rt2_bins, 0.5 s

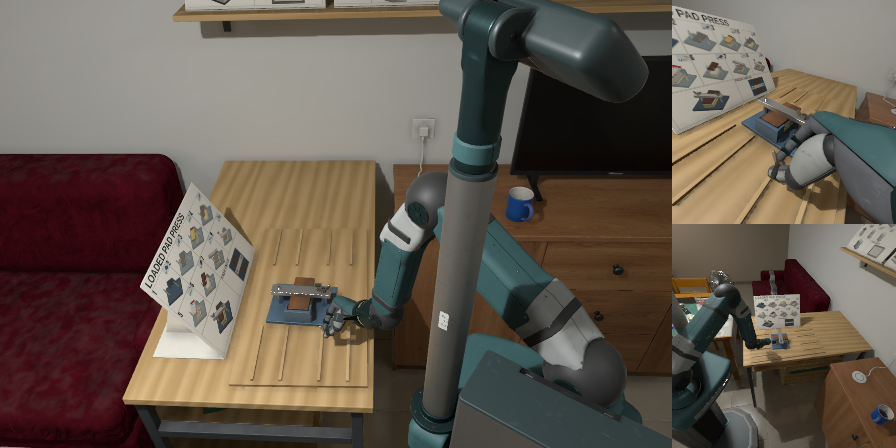R 115 554 83, -38 39 -84, 71 71 0, 3, tips 16 33 124, 16 57 126, 6 44 64. Base. Camera -526 -1 1099, 61 48 -63, 59 -80 -4

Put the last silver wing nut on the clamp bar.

0 145 204 158 133 132 121 255 129 129 128 128 127 128 128 129 128 128 128 128
